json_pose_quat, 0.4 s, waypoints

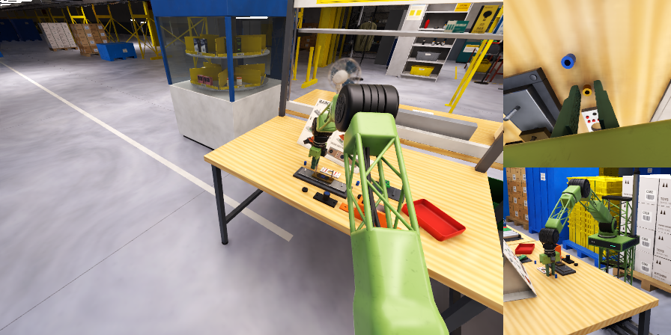R 1022 239 -1, 1 0 -100, 95 -30 1, 24. Base. Camera 22 226 666, 76 29 -58, 35 -94 0
{"arm": {"position": [1.022, 0.239, -0.001], "rotation": [0.002, 0.807, 0.590, 0.002], "gripper": 0.024}, "base": [0.000, 0.000, 0.000]}

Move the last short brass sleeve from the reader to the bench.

{"arm": {"position": [1.022, 0.239, 0.010]}}
